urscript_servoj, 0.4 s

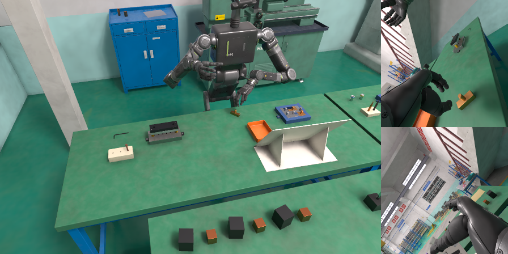R joints 28 48 2 119 -131 36 -78, 522 -281 476, 56 82 14, 81 -57 11, 96, tips 15 -12 123, 21 106 124, 4 106 125, -13 107 122, -28 104 102. L joints 33 29 -65 127 19 -57 21, 341 -55 93, 28 -23 -93, -47 81 -34, 27, tips 15 -26 124, 24 -68 125, 6 -68 125, -10 -40 66, -22 -39 60. Torso joints 369. Base. Camera 1629 -641 1081, -75 14 -65, 21 98 -2
servoj([0.4825, 0.8447, 0.0340, 2.0718, -2.2880, 0.6305, -1.3594]) # right
rq_move(0) # right
set_thumb([0.015, -0.012, 0.123]) # right
set_index([0.021, 0.106, 0.124]) # right
set_middle([0.004, 0.106, 0.125]) # right
set_ring([-0.013, 0.107, 0.122]) # right
set_little([-0.028, 0.104, 0.102]) # right
servoj([0.5685, 0.5035, -1.1341, 2.2124, 0.3293, -0.9969, 0.3620]) # left
rq_move(182) # left
set_thumb([0.015, -0.026, 0.124]) # left
set_index([0.024, -0.068, 0.125]) # left
set_middle([0.006, -0.068, 0.125]) # left
set_ring([-0.010, -0.040, 0.066]) # left
set_little([-0.022, -0.039, 0.060]) # left
set_torso([0.369])
set_base([0.000, 0.000, 0.0000])

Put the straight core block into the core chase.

servoj([0.4843, 0.8434, 0.0326, 2.0736, -2.2899, 0.6325, -1.3586]) # right
servoj([0.7678, 0.3230, -1.1840, 2.0010, 0.6802, -1.2882, 0.3189]) # left
rq_move(183) # left
set_little([-0.021, -0.039, 0.059]) # left
set_base([0.000, 0.000, 0.0002])
